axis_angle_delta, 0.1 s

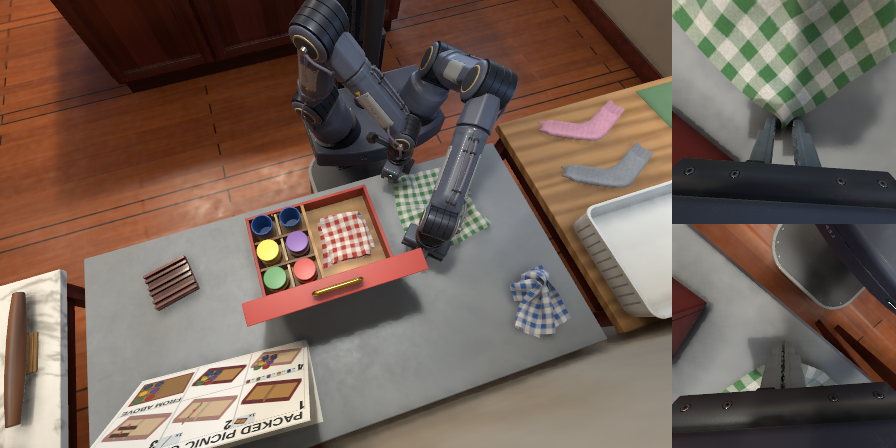R 309 -37 820, 0 0 -100, -71 70 0, 2. L 553 -53 812, 1 0 -100, 71 71 1, 19. Base. Camera 758 -345 1730, -36 10 -93, 30 95 -2

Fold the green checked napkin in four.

right gripper: 0.0
left position: 0.1 0.1 -0.2; rotation: 0.31 0.95 0.00 0.1; gripper: 1.9
base: 0.0 0.0 0.0
